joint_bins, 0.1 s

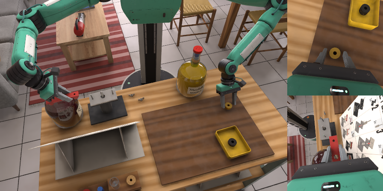R joints 85 54 -78 72 -67 94 -86, 657 -377 272, -12 46 -88, 96 27 0, 26. L joints 89 63 -124 111 -142 52 91, 577 392 39, 49 14 -86, 27 -96 -1, 54. Torso joints 698. Base. Camera 1185 -40 975, -59 -2 -81, 2 100 -4

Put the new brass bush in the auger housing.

128 128 128 128 128 128 128 0 128 128 128 128 128 128 128 126 128 128 128 128
